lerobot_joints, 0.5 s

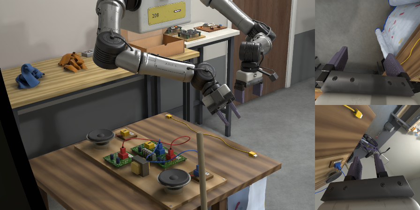R joints 68 42 -92 92 20 -52 -57, 667 -241 142, 78 -2 -62, 45 71 54, 34. L joints 54 15 -67 88 55 -98 63, 517 28 106, 0 0 -100, 0 -100 0, 94. Torso joints 470. Base. Camera 1651 -1389 807, -71 60 -38, 65 76 -2
{"right_j1.pos": 68.4, "right_j2.pos": 42.3, "right_j3.pos": -91.6, "right_j4.pos": 91.8, "right_j5.pos": 20.3, "right_j6.pos": -52.3, "right_j7.pos": -57.3, "right_grip.pos": 36, "left_j1.pos": 54.1, "left_j2.pos": 15.2, "left_j3.pos": -67.4, "left_j4.pos": 87.8, "left_j5.pos": 54.7, "left_j6.pos": -98.5, "left_j7.pos": 62.8, "left_grip.pos": 100, "t1.pos": 469.6, "forward.pos": 0.0, "left.pos": 0.0, "turn_left.pos": 0.0}

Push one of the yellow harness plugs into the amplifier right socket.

{"right_j1.pos": 69.2, "right_j2.pos": 32.6, "right_j3.pos": -98.5, "right_j4.pos": 80.0, "right_j5.pos": 13.4, "right_j6.pos": -48.4, "right_j7.pos": -69.4, "right_grip.pos": 36, "left_j1.pos": 54.1, "left_j2.pos": 15.2, "left_j3.pos": -67.4, "left_j4.pos": 87.8, "left_j5.pos": 54.7, "left_j6.pos": -98.5, "left_j7.pos": 62.8, "left_grip.pos": 100, "t1.pos": 469.6, "forward.pos": 0.0, "left.pos": 0.0, "turn_left.pos": 0.0}
